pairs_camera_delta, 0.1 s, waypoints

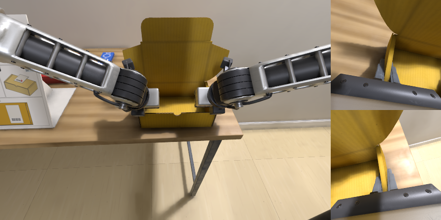R 136 -22 519, -1 12 99, 100 -2 1, 9. L -74 -17 514, -1 13 99, 100 -2 1, 9. Base. Head -2 47. Camera 384, 0 -69 -73

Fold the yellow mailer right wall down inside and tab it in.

R: position x=+0 y=+7 z=+10 rotation rx=+0.7 ry=-0.3 rz=-0.2 grip=-3 | L: position x=-2 y=+5 z=+9 rotation rx=+1.1 ry=-0.1 rz=-0.1 grip=+10 | base forward=+0 left=+0 turn_left=+0.0 | head pan=+0.1 tilt=-0.7
